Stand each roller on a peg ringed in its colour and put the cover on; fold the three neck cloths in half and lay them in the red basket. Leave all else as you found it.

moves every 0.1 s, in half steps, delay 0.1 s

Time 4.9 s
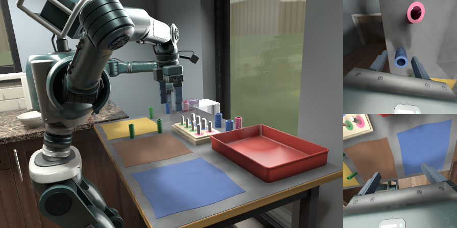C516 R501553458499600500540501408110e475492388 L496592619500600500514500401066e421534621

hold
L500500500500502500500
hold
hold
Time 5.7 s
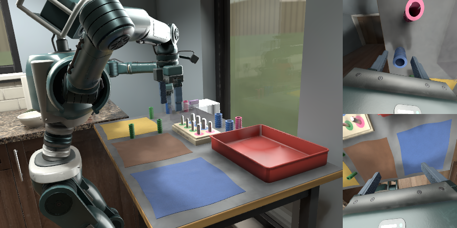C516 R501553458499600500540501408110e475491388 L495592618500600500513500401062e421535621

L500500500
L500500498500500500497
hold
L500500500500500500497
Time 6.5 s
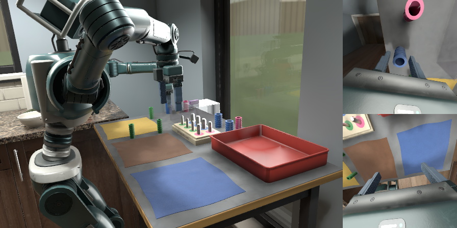C516 R501553458499600500540501408110e475492388 L495592618500600500514500401051e420535621

hold
L500500500500500500497
hold
L500500500500500500497
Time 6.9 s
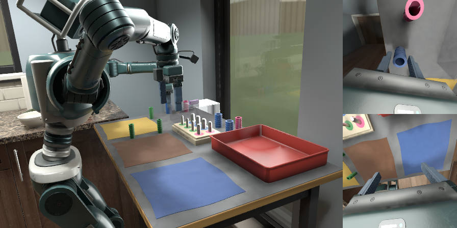C516 R501553458499600500540501408110e475492388 L495592618500600500514500401045e421535621

hold
L500500500500500500497
hold
L500500500500500500497
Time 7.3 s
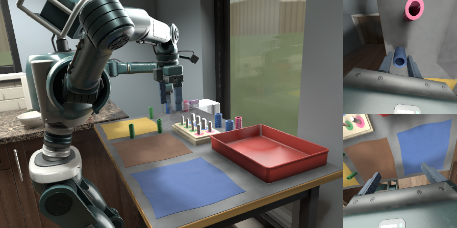C516 R501553458499600500540501408110e475492388 L495592618500600500514500401039e421535621

hold
L500500500500500500497
hold
L500500500500500500497
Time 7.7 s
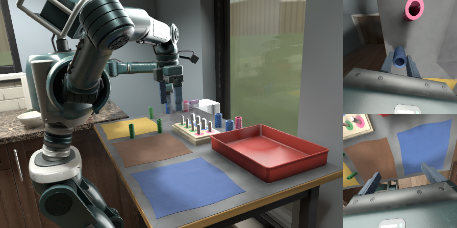C516 R501553458499600500540501408110e475492388 L495592618500600500514500401033e421535621

hold
L500500500500500500497
L500500500500500500497
L500500500500500500497
hold
L500500500500500500497
L500498500
L500488500
L500472500
L500450500
L500430500
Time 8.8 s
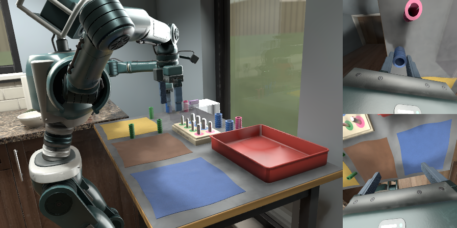C516 R501553458499600500540501408110e475492388 L495589618500600500513500401033e420534621

L500418498
L503418492e510464495
L511428471e517466490
Re502496500 L520444450500502500500e525474488
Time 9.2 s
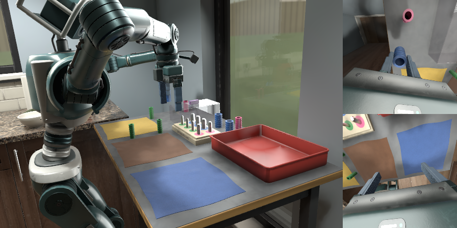C516 R501553458499600500540501408110e475492388 L495573617500600500513500401033e421527621

L526470433500506500500
L529492423500506500500
L531502419498506500500
L531500419498506500500
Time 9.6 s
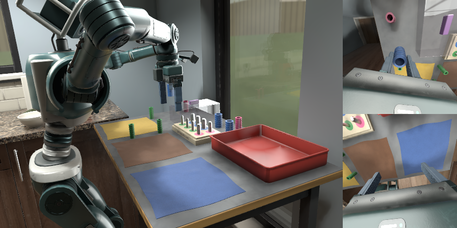C516 R501553458499600500540500408110e475491388 L500565603500600501510501401033e428524617

L531500419500504500500
L531500419500504500500e543490468
L531500421500506500500
L531498421500506500500
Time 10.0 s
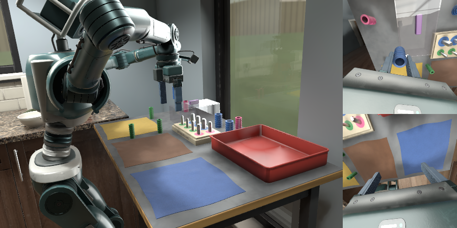C516 R501553458499600500540501408110e475491388 L507565586500600500507500400033e438523611

L531500419500506500500
L531500421500506500500
L531500421498506498500
L529500419498506498500
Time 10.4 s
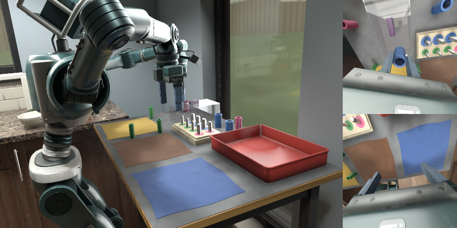C516 R501553458500600500540501408110e475492388 L514565568499600501502501400033e449523601

L529502419500506500500
L529502423500504500500e537492443
L524516436500504500500e530498451
L518528454
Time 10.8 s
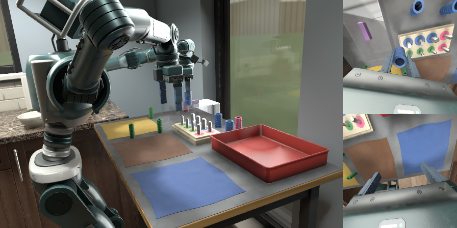C516 R501553458499600500540501408110e475492388 L521565550500600500498500400033e458522589

L510530475
L505522492
L502514500
hold
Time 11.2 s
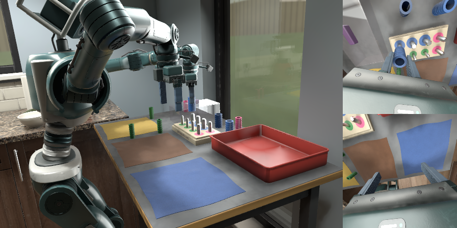C516 R501553458499600500540501408110e475491388 L523571544500600500497500400033e461524584

hold
hold
L500502502
L500506502
L500508502
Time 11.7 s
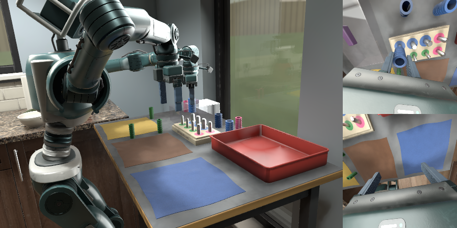C516 R501553458499600500540501408110e475491388 L523572544500600500497500400033e461525584

L500508500
L500512500
L500518500
L500522500
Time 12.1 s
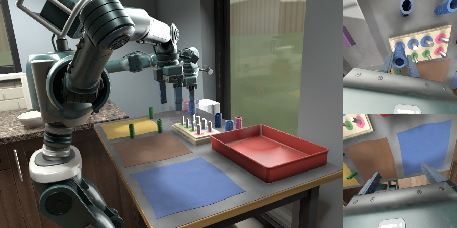C516 R501553458499600500540501408110e475491388 L523575544500600500497500400033e461526584

L500524500
L500526500
L500526500
L500524500
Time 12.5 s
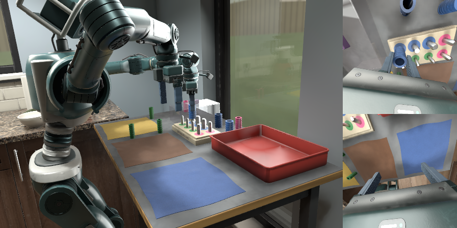C516 R501553458499600500540501408110e475491388 L523580544500600500497500400033e461529584

L500520500
L500514500
L500508500
hold
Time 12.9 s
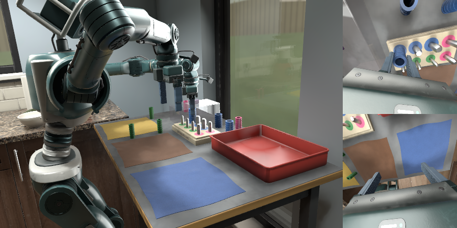C516 R501553458499600500540501408110e475491388 L523584544500600500497500400033e461531584

hold
hold
L500500500500502500509
hold
hold
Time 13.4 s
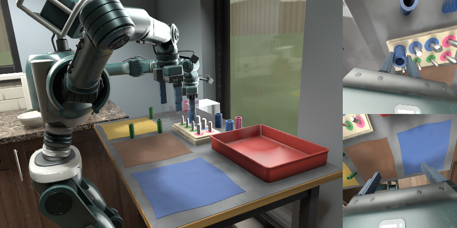C516 R501553458499600500540501408110e475491388 L523584544500600500496500400038e461532584

hold
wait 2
L500488500
L500472500
L500450504e496466502
